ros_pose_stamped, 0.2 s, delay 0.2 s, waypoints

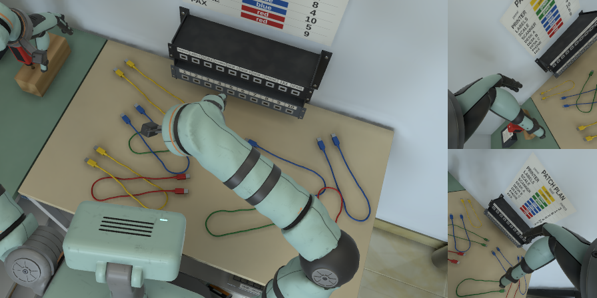R 398 -38 473, 0 0 -100, 100 0 0, 81, tips 13 -10 103, 18 89 104, 3 90 105. L 461 314 473, 0 0 -100, -100 0 0, 81, tips 13 10 103, 18 -89 104, 3 -90 105. Base. Camera 30 -172 1219, 41 11 -91, 33 -94 3
right_pose: {position: {x: 0.3981, y: -0.0383, z: 0.4733}, orientation: {x: -0.707, y: -0.707, z: -0.001, w: 0.000}}
right_gripper: {position: 0.0806}
right_thumb: {thumb_x: 0.0126, thumb_y: -0.0104, thumb_z: 0.1033}
right_index: {index_x: 0.0178, index_y: 0.0890, index_z: 0.1043}
right_middle: {middle_x: 0.0034, middle_y: 0.0896, middle_z: 0.1053}
left_pose: {position: {x: 0.4608, y: 0.3141, z: 0.4734}, orientation: {x: -0.707, y: 0.707, z: 0.000, w: 0.002}}
left_gripper: {position: 0.0806}
left_thumb: {thumb_x: 0.0127, thumb_y: 0.0103, thumb_z: 0.1033}
left_index: {index_x: 0.0178, index_y: -0.0890, index_z: 0.1043}
left_middle: {middle_x: 0.0034, middle_y: -0.0895, middle_z: 0.1053}
base: {forward: 0.0000, left: 0.0000, turn_left: 0.000}

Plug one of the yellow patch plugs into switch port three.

right_pose: {position: {x: 0.4038, y: -0.0386, z: 0.4713}, orientation: {x: -0.707, y: -0.707, z: 0.001, w: 0.001}}
left_pose: {position: {x: 0.4647, y: 0.3132, z: 0.4711}, orientation: {x: -0.707, y: 0.707, z: 0.000, w: -0.001}}
base: {forward: 0.0005, left: -0.0001, turn_left: 0.001}
